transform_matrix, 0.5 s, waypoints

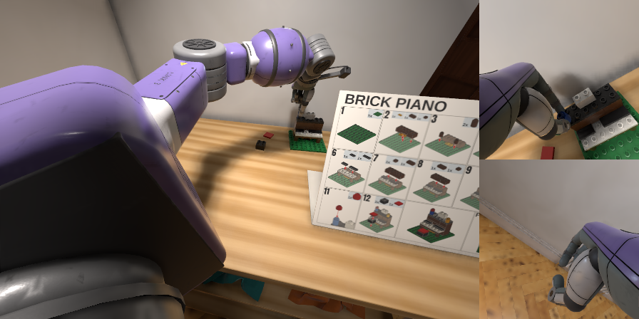R 454 -490 327, 0 0 -100, 76 -65 1, 7, tips 17 31 107, 18 63 108, 6 44 74, -10 40 66. L 662 486 109, 0 0 -100, -62 -78 0, 4, tips 15 -32 124, 16 -57 125, 7 -45 63, -10 -43 56. Base. Head 60 40. Camera 171 74 392, 38 66 -64, 87 -50 0
right matrix: 0.647 0.762 0.005 0.454 0.762 -0.647 -0.002 -0.490 0.001 0.005 -1.000 0.327; gripper: 0.007; thumb: 0.017 0.031 0.107; index: 0.018 0.063 0.108; middle: 0.006 0.044 0.074; ring: -0.010 0.040 0.066
left matrix: 0.783 -0.623 0.002 0.662 -0.623 -0.783 -0.001 0.486 0.002 -0.001 -1.000 0.109; gripper: 0.004; thumb: 0.015 -0.032 0.124; index: 0.016 -0.057 0.125; middle: 0.007 -0.045 0.063; ring: -0.010 -0.043 0.056
base: 0.000 0.000 0.000
head: 1.046 0.700

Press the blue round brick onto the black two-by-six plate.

right matrix: 0.650 0.760 0.005 0.454 0.760 -0.650 -0.003 -0.491 0.001 0.006 -1.000 0.327; gripper: 0.006; thumb: 0.017 0.032 0.106; middle: 0.006 0.044 0.073; ring: -0.010 0.040 0.065
left matrix: 0.782 -0.623 0.002 0.664 -0.623 -0.782 -0.001 0.485 0.002 0.000 -1.000 0.105; gripper: 0.000; thumb: 0.016 -0.047 0.119; index: 0.018 -0.043 0.120
